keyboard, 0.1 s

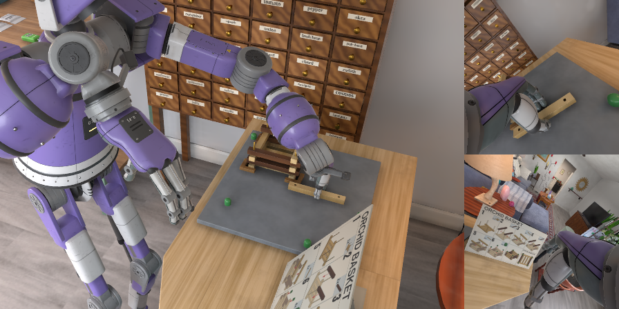R -102 493 523, 0 100 0, 81 0 -59, 96, tips 15 -12 123, 21 106 124, 4 106 125, -13 107 122. L 266 891 958, 0 100 0, -37 0 -93, 29, tips 15 -24 125, 23 -68 125, 6 -69 125, -10 -40 66. Base. Camera 927, 2 63 78, 100 -3 0

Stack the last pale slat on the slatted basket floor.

L> f1
